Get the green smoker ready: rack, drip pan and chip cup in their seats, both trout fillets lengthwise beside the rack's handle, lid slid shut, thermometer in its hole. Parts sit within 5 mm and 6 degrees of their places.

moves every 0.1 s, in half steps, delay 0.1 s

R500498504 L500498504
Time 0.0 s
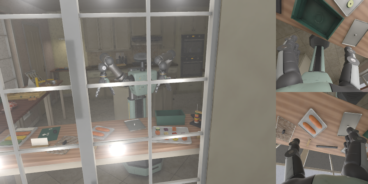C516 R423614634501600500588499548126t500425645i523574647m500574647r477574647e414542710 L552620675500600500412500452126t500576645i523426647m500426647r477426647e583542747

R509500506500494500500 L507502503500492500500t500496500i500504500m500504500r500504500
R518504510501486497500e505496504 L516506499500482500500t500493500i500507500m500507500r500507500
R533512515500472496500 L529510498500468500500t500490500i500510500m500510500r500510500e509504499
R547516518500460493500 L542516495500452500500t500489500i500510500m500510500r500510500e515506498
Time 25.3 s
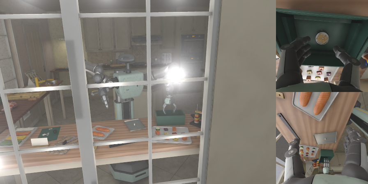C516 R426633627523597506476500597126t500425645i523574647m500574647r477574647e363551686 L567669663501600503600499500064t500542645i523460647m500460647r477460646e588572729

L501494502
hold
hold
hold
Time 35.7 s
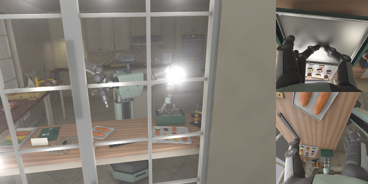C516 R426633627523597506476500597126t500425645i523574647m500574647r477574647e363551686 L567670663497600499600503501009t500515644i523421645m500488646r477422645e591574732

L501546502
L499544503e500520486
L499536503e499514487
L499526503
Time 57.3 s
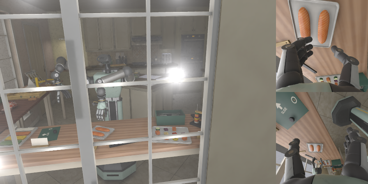C516 R315633670524597494527500596126t500425645i523574647m500574647r477574647e290551751 L414662621500600500539500592052t500536644i523466646m500466646r477466646e471572671

hold
hold
hold
hold
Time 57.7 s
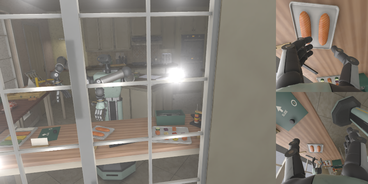C516 R315633670523597494528500596126t500425645i523574647m500574647r477574647e289551754 L413662621500600500540500592052t500536644i523466646m500466646r477466646e469572671

hold
hold
hold
hold
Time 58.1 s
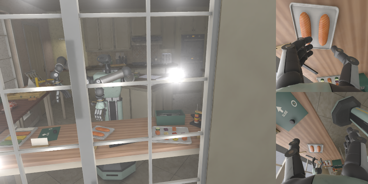C516 R314633671523597493528500596126t500425645i523574647m500574647r477574647e289551754 L413662622500600500540500591052t500536644i523466646m500466646r477466646e469572671

L500514504
L500532507
L498552508
L497566511
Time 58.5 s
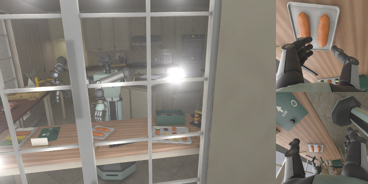C516 R314633671523597494528500596126t500425645i523574647m500574647r477574647e289551754 L413667622500600500540500592052t500536644i523466646m500466646r477466646e469574670

L497572511
L499570510
L498566508e491534489
L500554504
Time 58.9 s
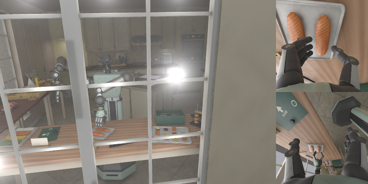C516 R314633670523597494528500596126t500425645i523574647m500574647r477574647e289551754 L412683624500600500540500592052t500536644i523466646m500466646r477466646e469583666

L502538503
L502526503
L502512503
L503502501
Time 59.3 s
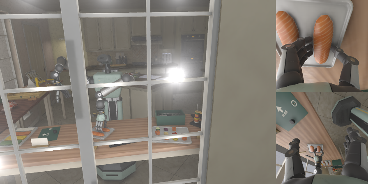C516 R314633671523597494528500596126t500425645i523574647m500574647r477574647e289551754 L411690624500600500540500592051t500536644i523466646m500467646r477467646e468588665

Li500500501m500499501
Lr500499501
Lt500499501i500501501m500501501r500501501
L502504503502500499500t500495500i500504500m500504500r500505500
L502506503t500492500i500508500m500505500
L502506503t500495500i500505500m500505500r500505500
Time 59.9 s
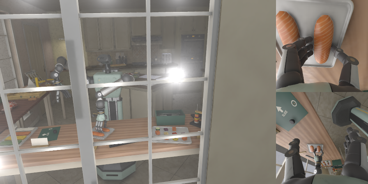C516 R314633671523597494528500596126t500425645i523574647m500574647r477574647e289551754 L411690624499600499540501592050t500535645i523467647m500468647r477467647e468588665

L504506502t500501500i500505500m500501500r500505500
L503506501t500499500i500501500r500501500
Lt500494499i500502500m500502500r500502500
L503506501t500489498i500503500m500503500r500503500
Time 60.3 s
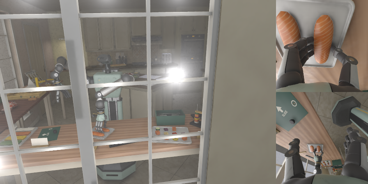C516 R314633671523597494528500596126t500425645i523574647m500574647r477574647e289551754 L411690623500600499540501592047t500534645i523471646m500470646r477471647e468588665

L502506499t500486497i500504499m500505499r500504499
Lt500491498i500502499m500503499r500502499
L502506499t500493499i500502500r500502500
Lt500496500i500504500m500504500r500504500
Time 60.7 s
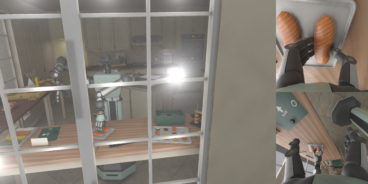C516 R314633671523597493528500596126t500425645i523574647m500574647r477574647e289551754 L411691623500600499540501592037t500527644i523473646m500472646r477473646e467589665

Lm500504500
Lt500494499i500504500m500504500r500504500
Lt500492499i500505500m500504500r500505500
Lt500491498i500506500m500505500
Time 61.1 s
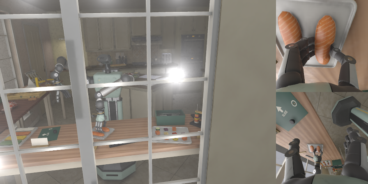C516 R314633671523597493528500596126t500425645i523574647m500574647r477574647e289551754 L411690622500600500540501592035t500526644i523474646m500474646r477474646e467589665

Lt500492498i500506499m500505499r500506499
L504504507503500501500t500493498i500507499m500506499r500506499
L506492506504500507500t500500501i500503500m500502500r500502500
L505474504509500514500
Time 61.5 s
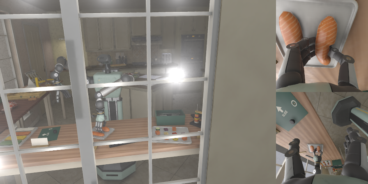C516 R314633671523597494528500596126t500425645i523574647m500574647r477574647e289551754 L411691622499600500540501592026t500520643i523477646m500477646r477478646e467589665

L506452501512500523500t500502501i500500501
L506434501513500528500t500501500
L515420505507500519500m500500501
L523414507501502509500i500501499r500499500e532454518
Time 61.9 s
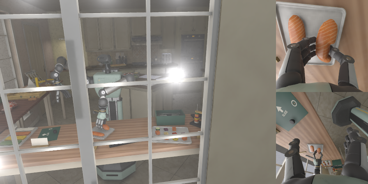C516 R314633670523597494528500596126t500425645i523574647m500574647r477574647e289551754 L411682622484598507540500592029t500524645i523477647m500477646r477478646e478587665

L536418513498506504500t500499500e538448523
L551424518495510503500t500499500e553454528
L557436519493512504500i500501500r500501500e559464529
L556450517495512503500m500500499e550472527
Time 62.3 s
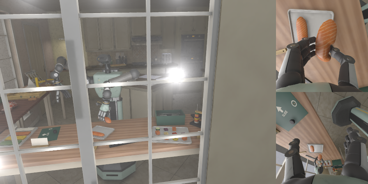C516 R314633671523597494528500596126t500425645i523574647m500574647r477574647e289551754 L418664625480598507544503590032t500525645i523476646m500476647r477476646e489577671

L541464512497508502500
L529476508498504501500
L513488506r500501500
hold
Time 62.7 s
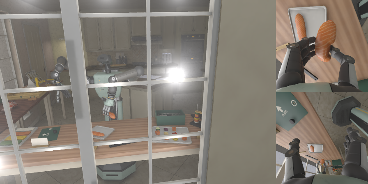C516 R314633671523597494528500596126t500425645i523574647m500574647r477574647e289551754 L428656627478597505550507587033t500526645i523475647m500475647r477476647e498572676

hold
hold
hold
B501506508
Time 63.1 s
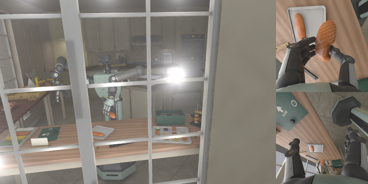C516 R314633671523597494528500596126t500425645i523574647m500574647r477574647e289551754 L428655627478598505550507586033t500526645i523475647m500475647r477476647e498572676

B504517521
L510498501498500501500 B507529535
B508539547
B509549559
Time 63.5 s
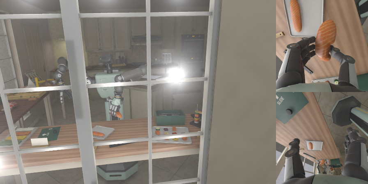C516 R330633661524597495520500598126t500425645i523574647m500574647r477574647e297551745 L447655626479598502543507590033t500526645i523475647m500475647r477476647e511572679

B510555565
B511558570
B510559573
L498498504 B510557571
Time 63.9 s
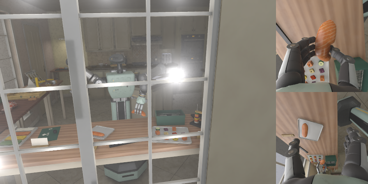C516 R379633642524597500500500600126t500425645i523574647m500574647r477574647e327551718 L501655632478598498524507597033t500526645i523475647m500475647r477476647e550572696

B509554566
B508547557
B507538547
B506528535
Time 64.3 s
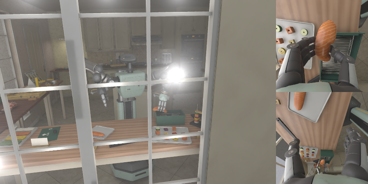C516 R427632634523597505481500598126t500425645i523574647m500574647r477574647e362551698 L548656648478597494505507600033t500526645i523475647m500475647r477476647e585572721

B504517521
hold
hold
hold
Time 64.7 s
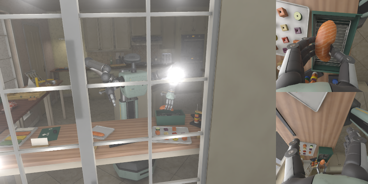C516 R440632634523597506476500597126t500425645i523574647m500574647r477574647e376551693 L561655654479597493499508600033t500526645i523475647m500475647r477476647e596572732

hold
hold
hold
hold
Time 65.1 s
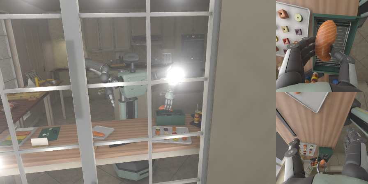C516 R439633633523597506476500597126t500425645i523574647m500574647r477574647e375551693 L559655653479598493500507600033t500526645i523475647m500475647r477476647e596572731

hold
hold
hold
L499512506492498495500
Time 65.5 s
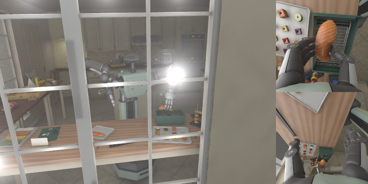C516 R439633633523597506476500597126t500425645i523574647m500574647r477574647e375551693 L559655653479598493499507600033t500526645i523475647m500475647r477476647e596572731

L497528507484496489500
L494544509479496485500
L492552510475496483500
L494558509475496483500
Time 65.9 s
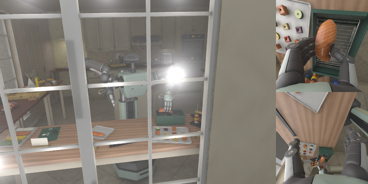C516 R439633634523597506476500597126t500425645i523574647m500574647r477574647e375551693 L559663654488597480498520598033t500526645i523475647m500475647r477476647e599574734

L497554507479498482500e507518496
L499544506484500486500e499514491
L499528503490500492500e500510493
L500514504
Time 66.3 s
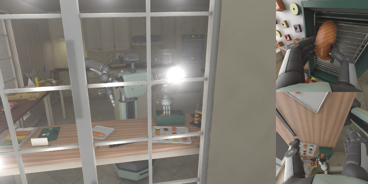C516 R439633633523597506476500597126t500425645i523574647m500574647r477574647e376551693 L558674654499594467500533594033t500526645i523475647m500475647r477476647e601578734

L500502504
hold
hold
Lt500499500i500501500r500501500
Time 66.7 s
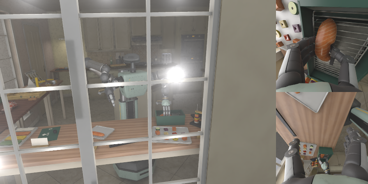C516 R439633634523597506476500597126t500425645i523574647m500574647r477574647e375551693 L558675654500594466500534594033t500526645i523475647m500475647r477476647e602579733

Lt500499500i500500501m500500501r500501500
Lt500501500i500499500m500499500r500499500
Lm500499500
Lt500501499i500499499m500499499r500498499
